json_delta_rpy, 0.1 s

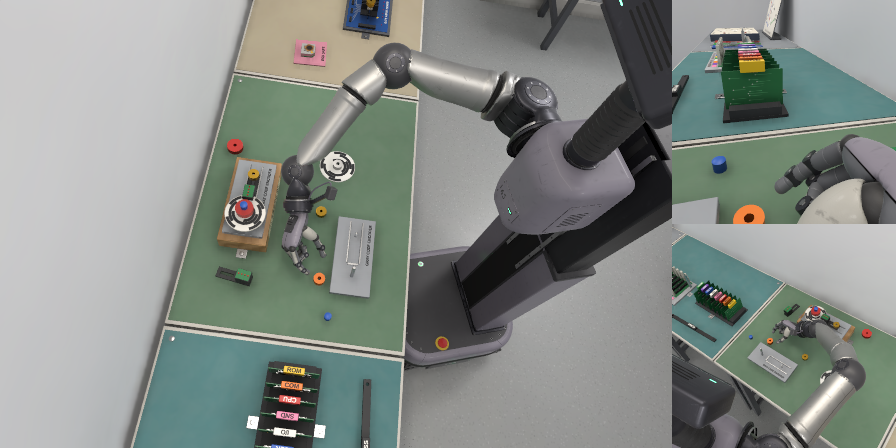R 527 17 898, -47 58 -67, 78 63 0, 26, tips 13 13 105, 13 66 106, 5 37 62, -8 34 56. Base. Camera 632 375 1894, -16 -40 -90, -98 18 9

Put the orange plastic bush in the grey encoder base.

{"arm": {"position": {"x": 3.9, "y": -0.9, "z": -1.7}, "rotation": {"roll": -0.1, "pitch": -0.2, "yaw": 1.3}}}
